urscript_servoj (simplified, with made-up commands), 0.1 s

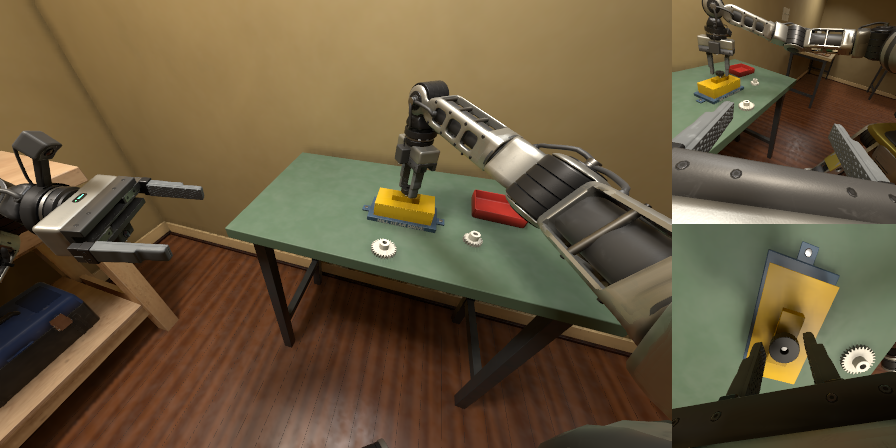R joints 76 34 -55 49 -117 102 102, 583 -353 91, 0 0 -100, -100 6 0, 44. L joints 41 36 -22 92 -54 86 -64, 429 110 215, -21 -97 -15, -97 22 -5, 110. Torso joints 342. Camera 121 -24 425, 73 -21 -65, -28 -96 0
right: servoj([1.3321, 0.6001, -0.9596, 0.8623, -2.0413, 1.7852, 1.7804])
right: rq_move(154)
left: servoj([0.7150, 0.6295, -0.3761, 1.6112, -0.9466, 1.5045, -1.1106])
left: rq_move(0)
set_torso([0.342])

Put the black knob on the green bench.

right: servoj([1.3197, 0.5904, -0.9218, 0.8586, -2.0737, 1.7986, 2.2604])
